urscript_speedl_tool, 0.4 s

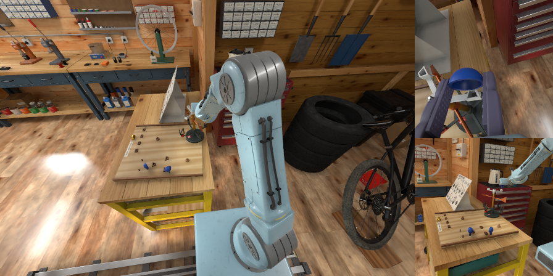R -3 439 644, 0 45 89, 100 0 0, 36. Base. Camera 709, 0 74 67, 100 0 0

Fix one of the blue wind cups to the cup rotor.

speedl(in_tool([-0.010, -0.010, -0.007, 0.00, 0.00, 0.00]), a=5)
rq_move(161)
set_base([0.000, 0.000, 0.000])
